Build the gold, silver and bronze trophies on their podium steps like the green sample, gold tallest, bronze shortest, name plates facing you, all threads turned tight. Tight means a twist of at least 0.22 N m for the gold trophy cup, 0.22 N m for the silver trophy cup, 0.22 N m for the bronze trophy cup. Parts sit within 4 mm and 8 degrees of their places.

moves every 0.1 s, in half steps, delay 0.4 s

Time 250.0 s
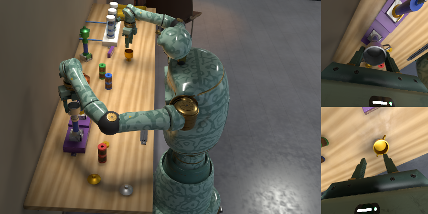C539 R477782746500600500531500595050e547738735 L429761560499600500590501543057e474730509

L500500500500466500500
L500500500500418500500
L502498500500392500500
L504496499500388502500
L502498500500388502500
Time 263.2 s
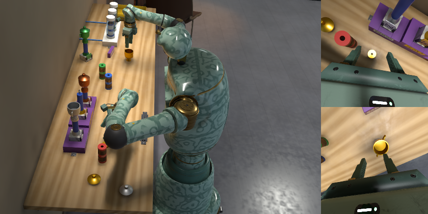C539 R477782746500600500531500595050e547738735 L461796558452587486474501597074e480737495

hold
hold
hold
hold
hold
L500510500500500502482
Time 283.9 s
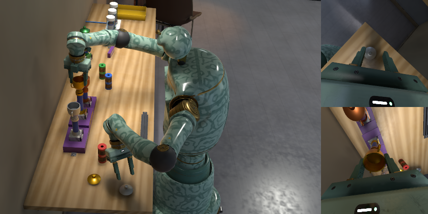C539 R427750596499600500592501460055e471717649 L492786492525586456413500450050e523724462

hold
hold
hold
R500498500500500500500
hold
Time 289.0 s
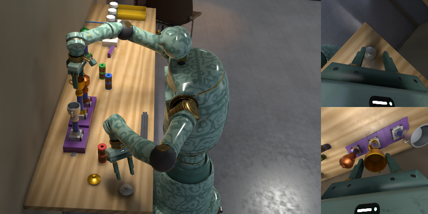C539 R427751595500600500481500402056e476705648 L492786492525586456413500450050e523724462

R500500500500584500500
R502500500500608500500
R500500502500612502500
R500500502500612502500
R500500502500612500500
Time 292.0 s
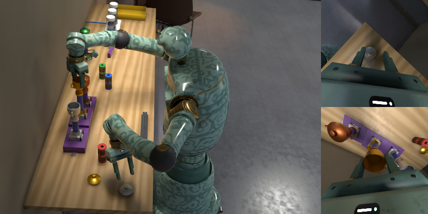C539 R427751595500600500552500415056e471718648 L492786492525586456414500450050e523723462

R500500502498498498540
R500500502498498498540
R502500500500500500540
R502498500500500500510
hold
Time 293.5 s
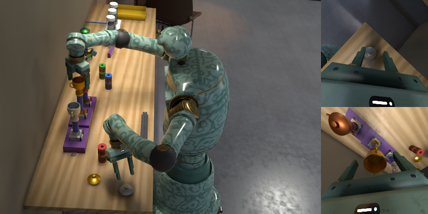C539 R427751596500600500590500457102e472715649 L492786492525586456413500450050e523723462

R502498500498388500500
R502498500500388502500e502494502
R500498500500388502500
R500498502500386500500
R500498502500388500500
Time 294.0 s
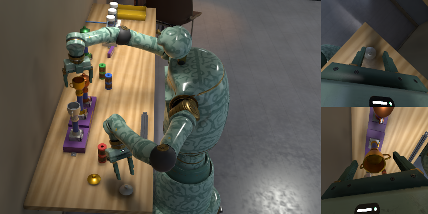C539 R427751596500600500580500559102e473711649 L492786492525586456413500450050e523723462

R500500500498388500500
R502500500498388500500
R502498500500388500500
R500498500500388500500
R500498500500388500500
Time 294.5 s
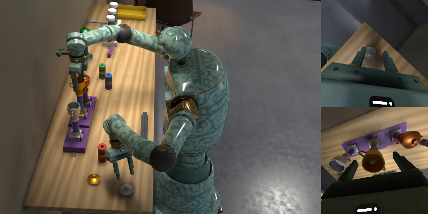C539 R427751596500600501485499599102e474709649 L492786492525586456413500450050e523724462

R500498500498388500500
R502500500498388500500
R502500500500388502500
R502498500500388502500e500498500
R502498500500386500500
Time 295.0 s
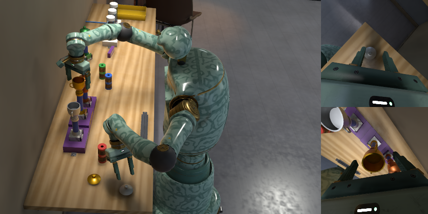C539 R427751596500600500406500534102e475707649 L492786492525586456413500450050e523724462

R500500500500386500500
R500498500498388500500
R502498500500392500500
R502500502500426500500
R502500500500472500500
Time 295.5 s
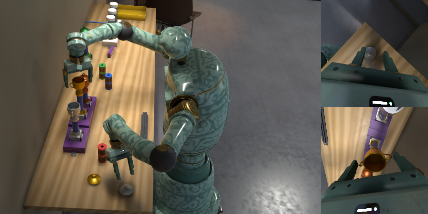C539 R427751596500600500426500433102e475706649 L492786492525586456413500450050e523724462

hold
R500498500500500500500
hold
hold
R502500502500500500460
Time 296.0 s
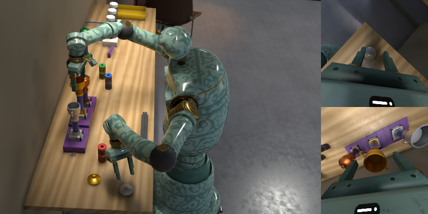C539 R427751595500600500483500402102e475705649 L492786492525586456413500450050e523724462

R502500502500500500460
R502498500500500500460
hold
hold
hold
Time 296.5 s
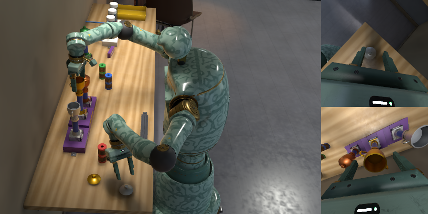C539 R427751596500600500483500401102e475705649 L492786492525586456413500450050e523724462

R500500502500500500460
R500500502500500500460
R502500500500502500490
R502500500500502500490
R500500500500502500490
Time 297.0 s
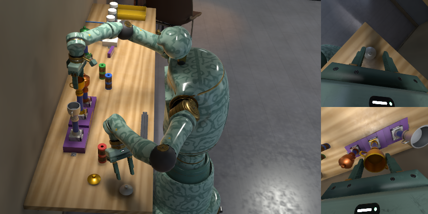C539 R427751595500600500483500401056e476705648 L492786492525586456413500450050e523724462

R500500502500538500500
R500500502500584500500
R500500502500606500500
R500500502500612500500
R500500502500612500500e492512503
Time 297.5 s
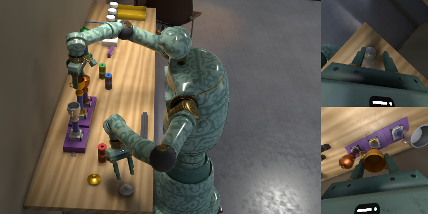C539 R427751595500600500470500405056e475705648 L492786492525586456413500450050e523724462

R500500502502612500500
R500500502500614500500
R502500500500612500500
R500500502502612500500
R500500502502614500500
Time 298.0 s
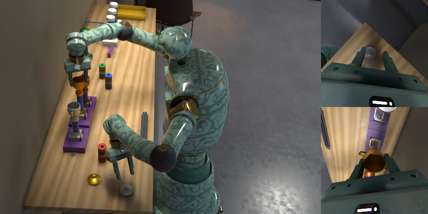C539 R427751596500600500402500478056e475707649 L492786492525586456414500450050e523724462

R502500502502614500500
R502500502502612500500
R500500502502612500500
R500500502502612500500
R502500502502612500500e493514497
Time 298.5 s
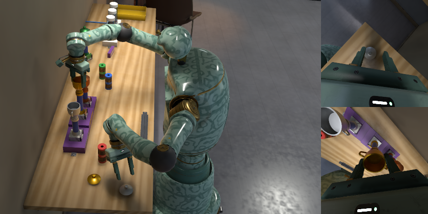C539 R427751595500600500435500576056e474708649 L492786492525586456413500450050e523724462

R502500502502612500500
R500500502502612500500
R500500502502612500500
R502500502502612500500
R502500502500614498500
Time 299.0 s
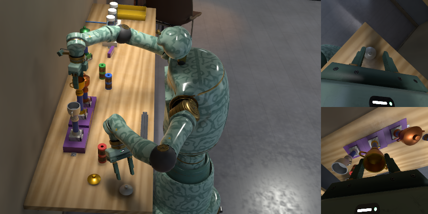C539 R427751595500600500536500593056e473711649 L492786492525586456413500450050e523724462

R502500502500614498500
R502500500500612498500
R502500500500612498500
R502500500500612498500e495518497
R502500500500612498500
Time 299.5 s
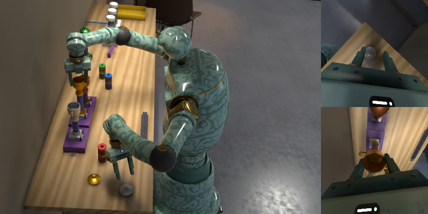C539 R427752596500600500599500511056e472714649 L492786492525586456413500450050e523724462

R500500500500608498500
R500500500500572500500
R502500502500528500500
R500500502498506500500
hold
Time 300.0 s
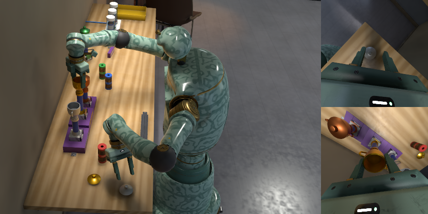C539 R427752595500600500558500419056e471717648 L492786492525586456413500450050e523724462

hold
R502500500500500500540
R502500500500500500540
R500500500500498500540
R500498500500498500513
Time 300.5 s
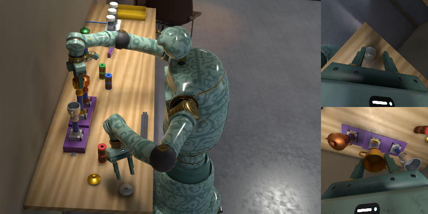C539 R427752596500600500547500412056e471718648 L492786492525586456413500450050e523724462

hold
hold
R502498502500498500500
R502498502500462500500
R502500500498416502500
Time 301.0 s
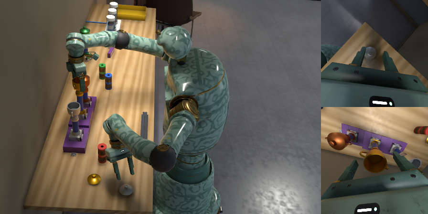C539 R427752595500600500548500412102e471718648 L492786492525586456413500450050e523724462

R502498500498394502500
R500498500500390500500
R500498500500390500500
R502498500500388500500
R502500502500388502500
R502498500498388502500e501496504
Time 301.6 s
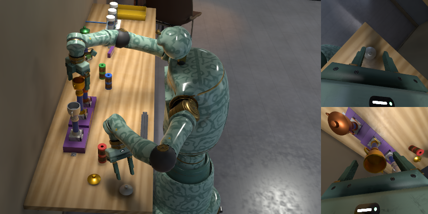C539 R427752595500600500590500457102e472715649 L492786492525586456413500450050e523724462

R502498500498388500500
R500500502500390500500
R500500502500390502500
R502498500500388500500
R500498500500388500500
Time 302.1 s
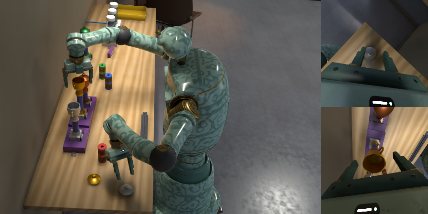C539 R427752595500600500581500559102e473712649 L492786492525586456413500450050e523724462

R500498500498390500500
R502498500498388500500
R502500502500388502500
R502500500500390502500
R500498500498388500500
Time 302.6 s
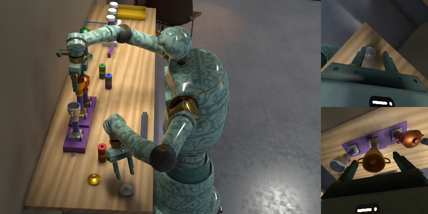C539 R427752595500600500487500599102e474709649 L492786492525586456413500450050e523724462

R500498500498388500500
R500498502500390500500
R502498502500390500500
R502498500500392500500
R500498500500426500500e500504500
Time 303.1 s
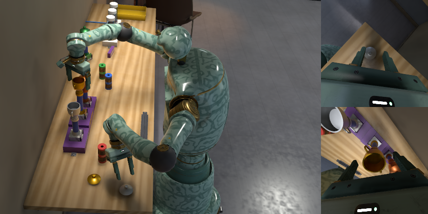C539 R427752595500600500407500536102e475707649 L492786492525586456413500450050e523724462

R500500500500472500500
hold
hold
R502498500500500500460
R502498500500500500460
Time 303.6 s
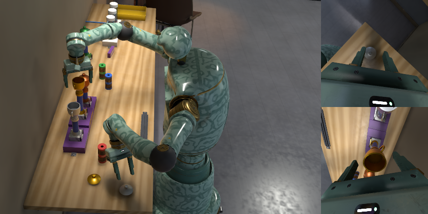C539 R427752595500600500412500453102e475707648 L492786492525586456414500450050e523724462

R502498502500500500460
R502500502500500500460
R500500500500500500460
R500500500500500500490
R502500500498504502490
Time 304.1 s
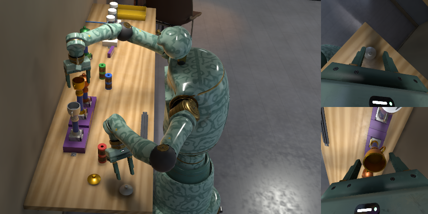C539 R427752595500600500412500452057e475707648 L492786492525586456413500450050e523724462

R502500502498540502490
R500500502500584500500
R500500500500606500500
R500500500502610500500
R500500502502612500500
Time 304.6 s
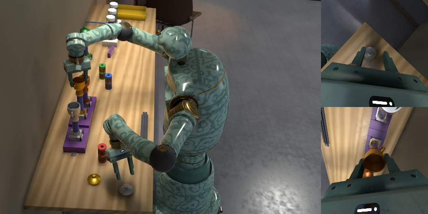C539 R427752595500600500411500453056e475707649 L492786492525586456413500450050e523724462

R500500502502612500500
R502500502502612500500
R502500502502612500500
R500500502502612500500
R500500502502612500500e496514499
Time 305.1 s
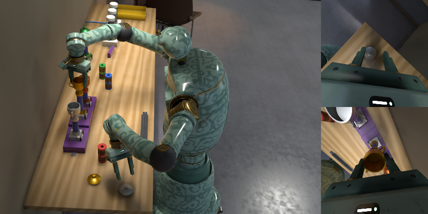C539 R427752595500600499416501554056e474708649 L492786492525586456413500450050e523724462

R500500502502612500500
R502500502502612500500
R503500504502612500500
R500500502502612498500
R500500502502612498500
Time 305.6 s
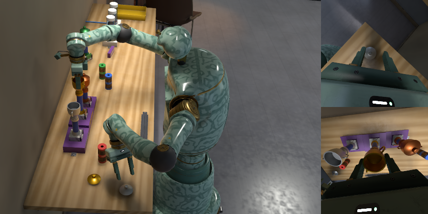C539 R427752595500600500507500600056e473711649 L492786492525586456414500450050e523723462

R502500502502612498500
R502500502502612498500
R502500502500612498500e493516497
R502500500500612498500
R502500500500610498500
